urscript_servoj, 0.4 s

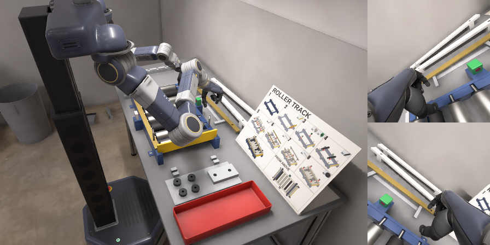R joints 36 49 -84 103 20 -81 54, 497 -78 135, 0 0 -100, 100 7 0, 29, tips 15 17 125, 15 77 125, 6 43 74, -10 40 66, -22 39 59. L joints 62 40 -93 109 14 -78 48, 470 174 103, -1 0 -100, -100 -8 1, 29, tips 15 -17 124, 16 -77 125, 7 -44 74, -10 -40 66, -21 -39 60. Torso joints 640. Base. Camera 15 -963 794, 28 74 -61, 93 -37 -1
servoj([0.6297, 0.8558, -1.4586, 1.7983, 0.3540, -1.4222, 0.9478]) # right
rq_move(179) # right
set_thumb([0.015, 0.017, 0.125]) # right
set_index([0.015, 0.077, 0.125]) # right
set_middle([0.006, 0.043, 0.074]) # right
set_ring([-0.010, 0.040, 0.066]) # right
set_little([-0.022, 0.039, 0.059]) # right
servoj([1.0741, 0.6975, -1.6266, 1.9097, 0.2499, -1.3559, 0.8365]) # left
rq_move(178) # left
set_thumb([0.015, -0.017, 0.124]) # left
set_index([0.016, -0.077, 0.125]) # left
set_middle([0.007, -0.044, 0.074]) # left
set_ring([-0.010, -0.040, 0.066]) # left
set_little([-0.021, -0.039, 0.060]) # left
set_torso([0.640])
set_base([0.000, 0.000, 0.0000])

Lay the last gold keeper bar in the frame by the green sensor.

servoj([0.3228, 0.9104, -1.3476, 1.4200, 0.3448, -1.2771, 1.0179]) # right
set_index([0.015, 0.078, 0.125]) # right
set_little([-0.021, 0.039, 0.059]) # right
servoj([0.9829, 0.8304, -1.4595, 1.6105, 0.4682, -1.1488, 0.6437]) # left
set_thumb([0.015, -0.016, 0.124]) # left
set_middle([0.007, -0.043, 0.073]) # left
